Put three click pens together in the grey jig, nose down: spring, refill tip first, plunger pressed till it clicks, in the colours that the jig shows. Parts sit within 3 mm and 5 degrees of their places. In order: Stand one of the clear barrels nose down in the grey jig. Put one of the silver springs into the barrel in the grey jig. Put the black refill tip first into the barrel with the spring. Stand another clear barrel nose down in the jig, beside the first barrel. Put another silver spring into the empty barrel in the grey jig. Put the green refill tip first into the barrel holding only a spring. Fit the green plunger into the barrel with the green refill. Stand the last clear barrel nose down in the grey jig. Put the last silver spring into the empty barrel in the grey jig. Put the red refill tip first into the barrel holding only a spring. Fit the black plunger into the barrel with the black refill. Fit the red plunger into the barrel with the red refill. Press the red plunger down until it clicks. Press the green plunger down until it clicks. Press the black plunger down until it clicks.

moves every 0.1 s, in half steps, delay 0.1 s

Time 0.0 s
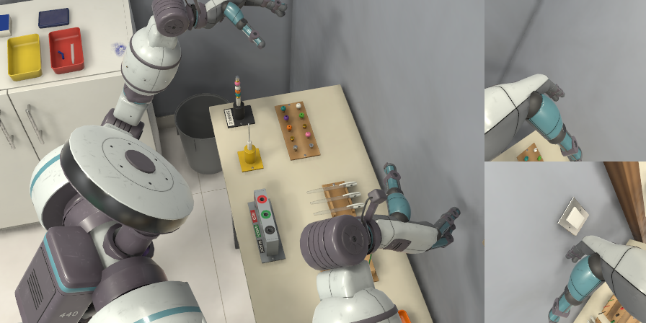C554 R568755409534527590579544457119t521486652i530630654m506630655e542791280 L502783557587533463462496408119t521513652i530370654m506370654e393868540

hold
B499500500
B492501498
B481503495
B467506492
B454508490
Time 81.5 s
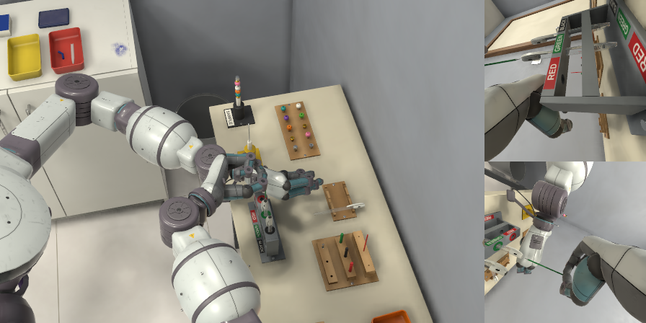C554 R499800455595517524476498597000t524550633i528565636m509556579e498781312 L527838477590526534457544579007t521461653i524423655m509446593e370833541

R500534500e502522501
R500546500e503534504
R500556500e503538504
R500564500e502544505
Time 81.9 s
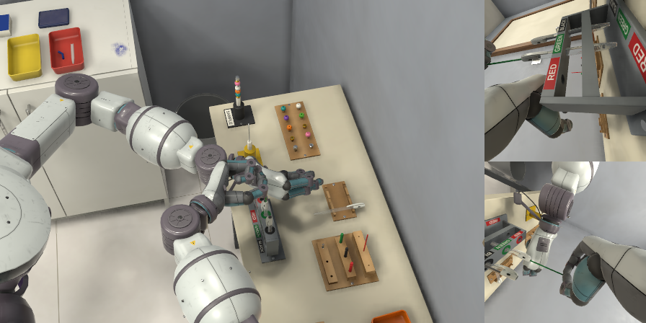C554 R499808454596517524476497597000t524550633i528565636m509556579e498788312 L527838477590526534457544579007t521461653i524423655m509446593e370833541

R500564500e501544503
R500564500e500544504
R500550500
R500536500
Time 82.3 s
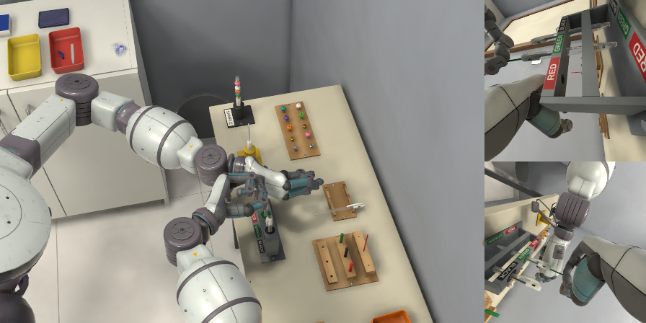C554 R499821454596517524476497597000t524550633i528565636m509556579e498796313 L527838477590526534457544579007t521461653i524423655m509446593e370833541

R500516500
hold
hold
hold
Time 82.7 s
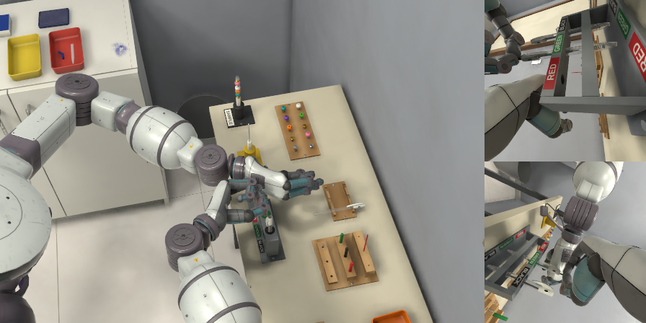C554 R499824454596517524476497597000t524550633i528565636m509556579e498798313 L527838477590526534457544579007t521461653i524423655m509446593e370833541

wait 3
R500502500
R500504500502500501500
R500506500
R500506500
R500506500
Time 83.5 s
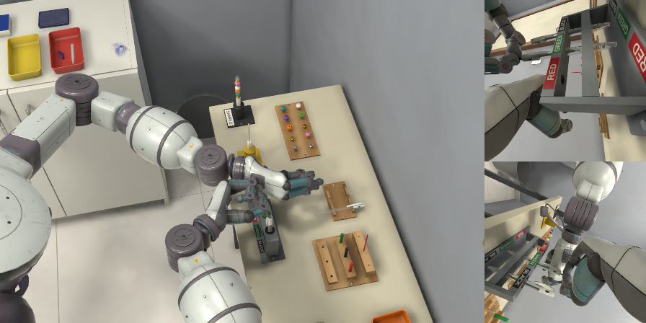C554 R499825454595517524476496597000t524550633i528565636m509556579e498799313 L527838477590526534457544579007t521461653i524423655m509446593e370833541

R500506500
hold
R500504500
hold
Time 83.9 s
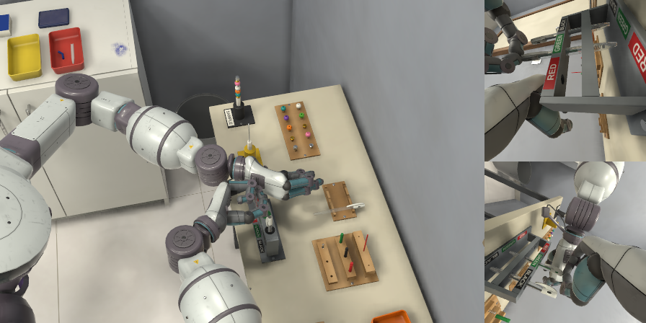C554 R499826454595517524476496597000t524550633i528565636m509556579e498800313 L527838477590526534457544579007t521461653i524423655m509446593e370833541

hold
Rt502506497i501496498
hold
Rt501505497i500497498
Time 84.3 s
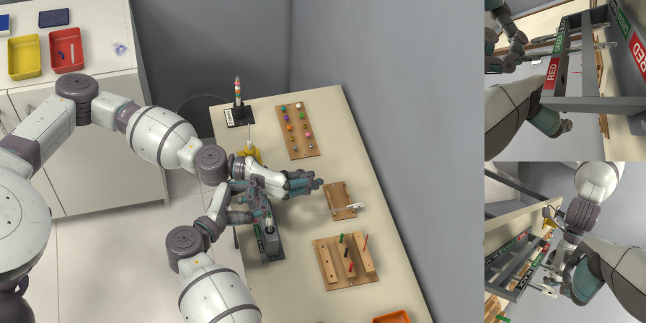C554 R499826454595517524476496597000t524550633i528565636m509556579e498800313 L527838477590526534457544579007t521461653i524423655m509446593e370833541

Rt500502499i500499499
Rt500499500i500501500
hold
Rt500498500i500501500
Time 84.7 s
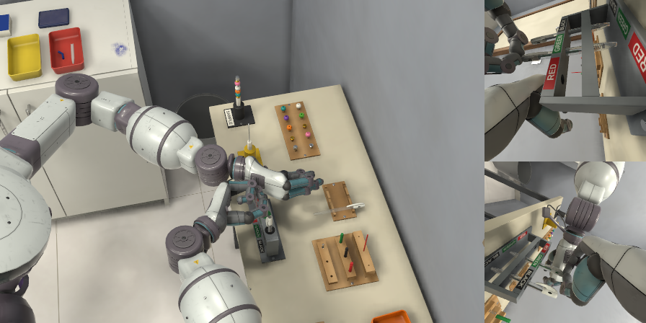C554 R499826454595517524476496597000t524549633i528566636m509556579e498800313 L527838477590526534457544579007t521461653i524423655m509446593e370833541

Rt500498500i500502500
Rt500496500i499504500
Rt500493500i499509500m500499504
Rt500493500i498511500m500500507
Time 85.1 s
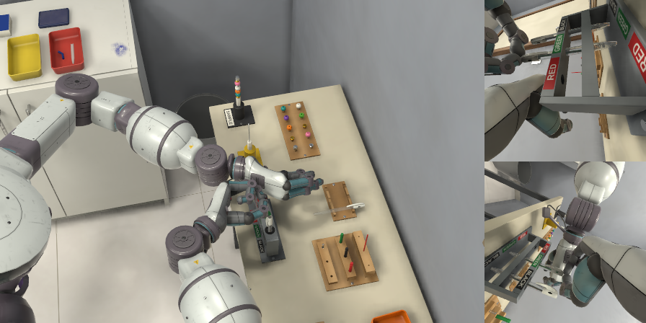C554 R499826454595517524476496597000t524547633i528568636m509556579e498800313 L527838477590526534457544579007t521461653i524423655m509446593e370833541

Rt500496500i499506500m500500507
Ri500501500m499500508
Rm499500506
Rm500499505
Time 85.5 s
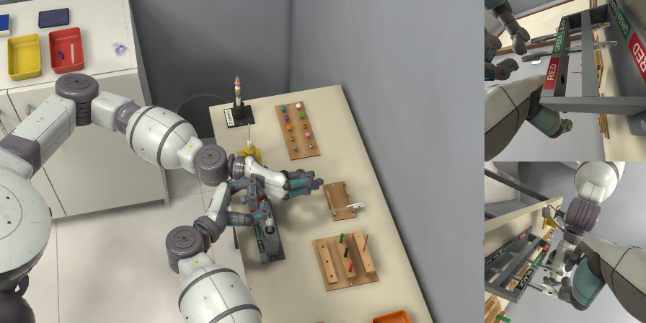C554 R499826454595517524476496597005t524541633i526577636m509555587e498800313 L527838477590526534457544579007t521461653i524423655m509446593e370833541

Rm500500502
Rm500500502
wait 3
R502488501
R503476499e501478498
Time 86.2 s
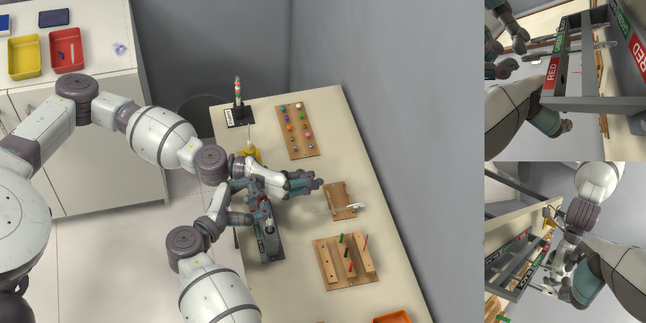C554 R499826455595517524476497597004t524541633i527576636m508555593e498800313 L527838477590526534457544579007t521461653i524423655m509446593e370833541

R514464494501500503500e499466486
R527460487501502507500
R549472476499502515500
R567488468498504521500
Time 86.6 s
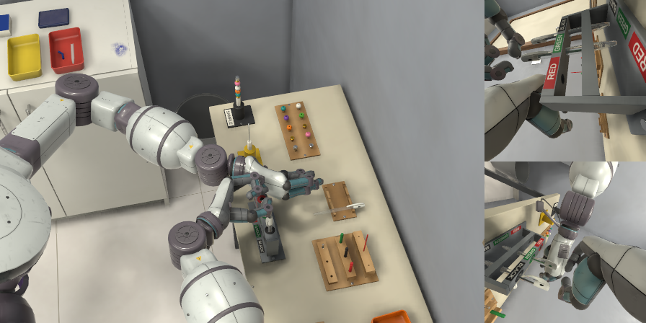C554 R503819453595520524477495597004t524541633i527576636m508555593e498793308 L527838477590526534457544579007t521461653i524423655m509446593e370833541

R588496459499504527500e483472430
R600498454500504530500e480466428
R606498450499504531500 L495496502499494497500
R604496449497504530500 L486490506496488495500
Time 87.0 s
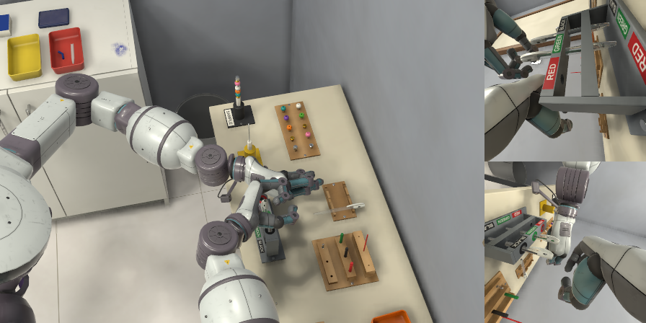C554 R521819444590538521481492598004t524541633i527576636m508555593e494787294 L527838477590526534457544579007t521461653i524423655m509446593e370833541

R595496454498504529500 L471484512492478489500
R582496462500504525500 L461476518486466483500
R559500475499504518500e491468484 L454474514481460476500
R536500483499502511500e494476490 L452472508477456472500
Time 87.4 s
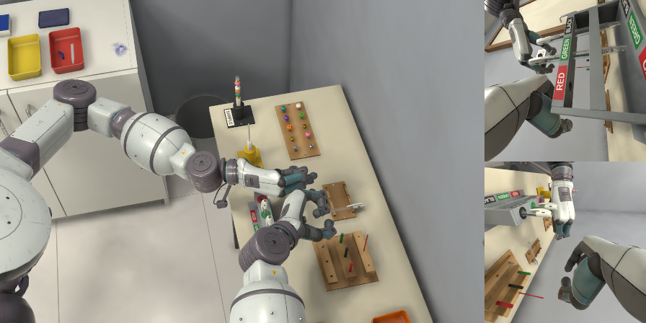C554 R537819436583553519484490598004t524541633i527576636m508555593e491782288 L522835479586523545450551570007t521461653i524423655m509446593e367839539

R518500492 L461480497473462470500e512586452
R506502497 L473488488475470471500e519580447
L487490486481480476500e517560455
L492498489488488484500e515544467
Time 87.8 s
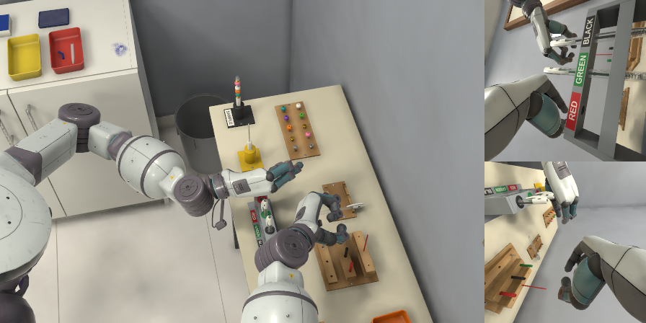C554 R542819434581557518486489598004t524541633i527576636m508555593e490779286 L513830480576517563448574543007t521461653i524423655m509446593e369857529

L496498495494494490500
hold
L500500500501498498500
hold
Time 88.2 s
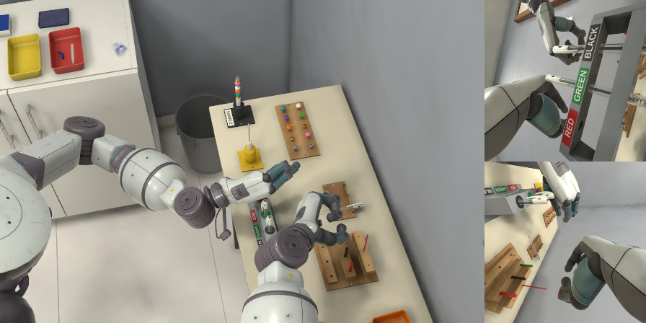C554 R542820434581557518486490598004t524541633i527576636m508555593e490779287 L512830479574515565451578538007t521461653i524423655m509446593e370860527

hold
hold
hold
R503508504 L503500504503502504500
R504518509 L506500506507506508500
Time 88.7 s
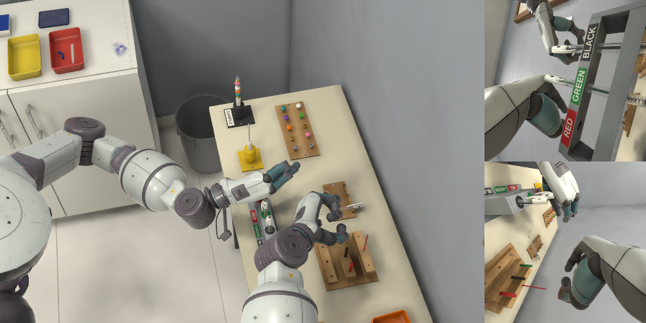C554 R542820434581557518486490598004t524541633i527576636m508555593e490779287 L512830479574515565450577539007t521461653i524423655m509446593e370860527

R507538520 L510504512514512517500
R510554528 L513506514520516522500
R513566532 L518510514522520523500
R513566530 L523514508520524522500
